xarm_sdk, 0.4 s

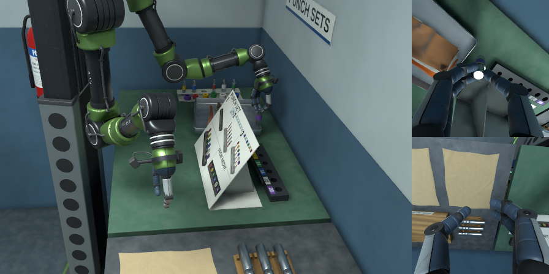R 307 -478 1097, 0 0 -100, -37 93 0, 34, tips 0 -26 146, 12 25 147, -12 25 147. L 592 292 980, -1 0 -100, 65 -76 -1, 9, tips 0 13 145, 12 -12 146, -12 -14 147. Base. Camera 453 -1310 1798, -5 85 -52, 100 8 4
right.set_servo_cartesian([306.6, -478.0, 1097.4, -179.9, -0.2, -158.2])
right.set_gripper_position(229)
right.move_thumb(0.0, -26.0, 145.5)
right.move_index(11.5, 25.0, 146.6)
right.move_middle(-11.5, 25.3, 146.5)
left.set_servo_cartesian([591.9, 291.6, 980.3, -179.4, 0.5, 40.5])
left.set_gripper_position(60)
left.move_thumb(0.0, 13.0, 144.7)
left.move_index(11.5, -12.3, 146.3)
left.move_middle(-11.5, -13.8, 146.8)
base.move(0.0, 0.0, 0.0)

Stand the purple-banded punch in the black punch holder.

right.set_servo_cartesian([306.5, -478.3, 1097.3, -179.9, -0.2, -158.2])
right.set_gripper_position(231)
right.move_thumb(0.0, -26.2, 145.8)
right.move_index(11.5, 25.3, 146.8)
right.move_middle(-11.5, 25.6, 146.7)
left.set_servo_cartesian([612.9, 205.0, 976.6, -179.6, 0.1, 32.4])
left.set_gripper_position(0)
left.move_thumb(0.0, -1.1, 138.6)
left.move_index(11.5, 0.4, 141.3)
left.move_middle(-11.5, 1.0, 140.8)
base.move(-0.1, 0.1, 0.0)
